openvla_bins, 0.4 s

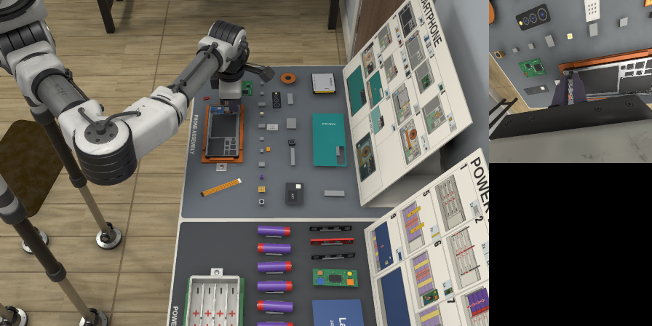R -26 -142 1253, 4 48 87, -1 87 -48, 10. Base. Camera 936, -4 -61 -79

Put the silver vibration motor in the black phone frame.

128 129 129 128 128 128 17 128 128 128
